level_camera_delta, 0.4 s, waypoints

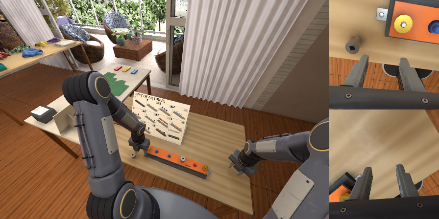R 373 696 238, 0 100 0, 57 0 -82, 37. L -144 720 352, -2 100 -9, 96 0 -29, 48. Base. Camera 1596, 0 71 71, 100 0 0

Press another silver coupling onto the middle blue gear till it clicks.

R500500500 L434531510510500497500 B500500500
